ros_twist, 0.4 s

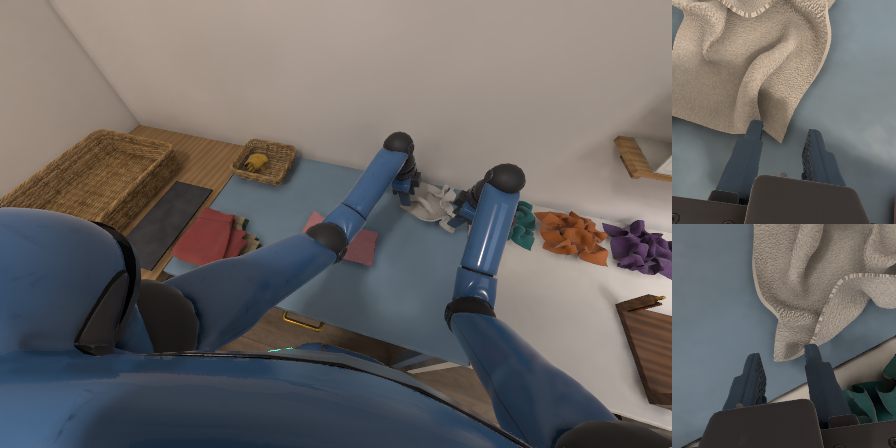R 619 -227 857, 20 9 -98, 95 -27 17, 36. L 666 -74 856, 12 -33 -94, -98 14 -18, 36. Base. Camera 98 19 1475, 54 15 -83, 27 -96 0

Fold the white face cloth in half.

right_twist: {linear: {x: 0.004, y: 0.004, z: -0.036}, angular: {x: -0.01, y: 0.14, z: -0.12}}
right_gripper: {position: 0.036}
left_twist: {linear: {x: 0.001, y: -0.007, z: -0.033}, angular: {x: 0.11, y: 0.08, z: -0.09}}
left_gripper: {position: 0.036}
cmd_vel: {linear: {x: 0.000, y: 0.000}, angular: {z: 0.000}}
